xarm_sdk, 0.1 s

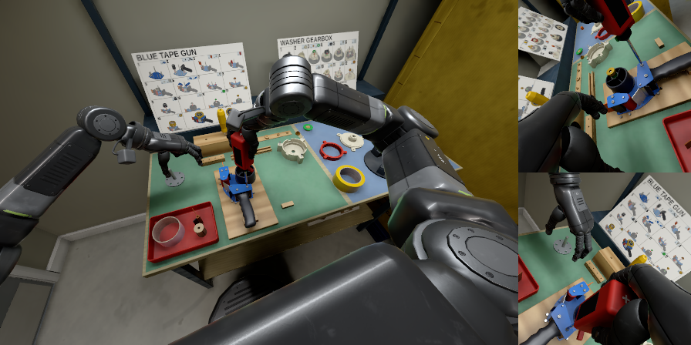R 399 -120 246, -2 6 -100, 93 37 0, 35, tips 10 21 124, 24 69 125, 6 72 125, -11 44 56, -22 42 51. L 488 52 156, 0 0 -100, -19 98 0, 84, tips 15 3 125, 24 -97 126, 6 -97 125, -10 -40 66, -21 -39 60. Base. Head -22 51. Camera 68 -29 577, 58 -24 -78, -38 -93 0
right.set_servo_cartesian([399.1, -120.3, 245.9, 179.8, -3.5, 111.5])
right.set_gripper_position(309)
right.move_thumb(10.5, 20.6, 123.9)
right.move_index(23.8, 69.2, 125.2)
right.move_middle(6.3, 71.7, 125.2)
right.move_ring(-10.5, 43.8, 55.5)
right.move_little(-22.0, 41.8, 50.5)
left.set_servo_cartesian([488.2, 52.1, 156.0, -180.0, -0.1, -169.1])
left.set_gripper_position(746)
left.move_thumb(14.6, 2.7, 124.7)
left.move_index(23.6, -96.5, 125.5)
left.move_middle(6.5, -96.5, 125.2)
left.move_ring(-9.7, -40.1, 66.2)
left.move_little(-21.4, -39.1, 60.1)
base.move(0.0, 0.0, 0.0)
head.move(-22.2, 50.7)

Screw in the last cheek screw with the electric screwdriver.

right.set_servo_cartesian([399.4, -121.5, 246.4, 179.7, -3.5, 111.5])
right.set_gripper_position(177)
right.move_thumb(20.1, 70.8, 100.7)
right.move_index(20.3, 41.2, 114.3)
right.move_middle(4.9, 47.5, 114.9)
right.move_ring(-10.1, 42.9, 55.5)
right.move_little(-21.4, 41.9, 50.6)
left.set_servo_cartesian([487.9, 52.1, 156.1, -180.0, -0.1, -169.1])
left.set_gripper_position(748)
left.move_thumb(14.5, 2.9, 124.6)
left.move_middle(6.5, -96.6, 125.2)
left.move_ring(-10.6, -40.2, 65.7)
left.move_little(-21.2, -39.2, 60.2)
base.move(-0.1, -0.2, 0.0)
